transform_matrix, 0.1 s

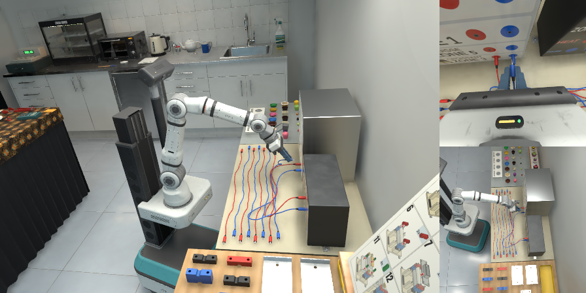R 629 161 109, 54 17 -82, 30 -95 0, 11. Base. Camera 998 -1059 909, -45 75 -49, 88 46 -11
matrix: 0.782 0.305 0.544 0.629 0.253 -0.952 0.170 0.161 0.570 0.005 -0.822 0.109; gripper: 0.011
base: 0.000 0.000 0.000

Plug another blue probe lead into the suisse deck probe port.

matrix: 0.781 0.305 0.545 0.634 0.254 -0.952 0.170 0.162 0.571 0.006 -0.821 0.108; gripper: 0.000
